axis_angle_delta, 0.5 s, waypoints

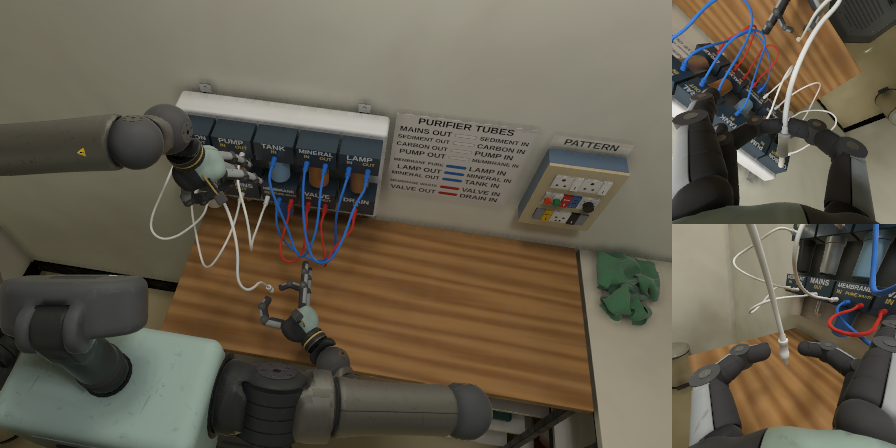R 407 -133 195, 65 76 3, 74 -64 21, 28, tips 0 -23 129, 23 102 129, 0 22 130, -23 103 129. L 435 -49 535, 24 -11 -97, -63 74 -24, 2, tips 0 12 129, 23 -78 145, 0 -8 130, -23 -77 145. Base. Camera -130 -362 1329, 56 8 -83, 16 -99 2

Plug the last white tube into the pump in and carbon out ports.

right position: 1.8 2.0 0.2; rotation: -0.46 0.69 0.56 0.4; gripper: 1.9; thumb: 0.0 0.4 -0.2; index: 0.0 -0.1 0.1; middle: 0.0 -0.4 -0.2; ring: 0.0 -0.1 0.0
left position: 0.1 0.1 0.0; rotation: -0.67 0.74 0.07 0.1; gripper: 0.0; thumb: 0.0 -1.0 -0.6; index: 0.0 0.0 0.0; middle: 0.0 1.5 -0.9; ring: 0.0 0.1 0.1
base: 0.0 0.0 0.0
